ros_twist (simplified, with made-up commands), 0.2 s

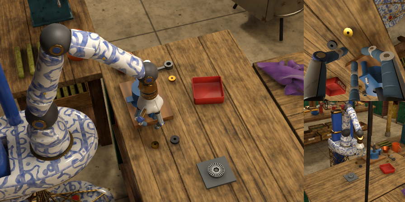R 430 -53 897, 1 0 -100, -39 92 -1, 36, tips 0 -26 146, 23 13 146, -22 13 146. Base. Camera 179 -1192 2295, 15 66 -74, 96 -27 -5

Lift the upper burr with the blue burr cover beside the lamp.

twist: {linear: {x: 0.019, y: 0.166, z: 0.177}, angular: {x: -0.01, y: 0.01, z: -0.55}}
gripper: {position: 0.037}
thumb: {thumb_x: 0.000, thumb_y: 0.000, thumb_z: 0.000}
index: {index_x: 0.000, index_y: 0.000, index_z: 0.000}
middle: {middle_x: 0.000, middle_y: 0.000, middle_z: 0.000}
cmd_vel: {linear: {x: 0.000, y: 0.000}, angular: {z: 0.00}}
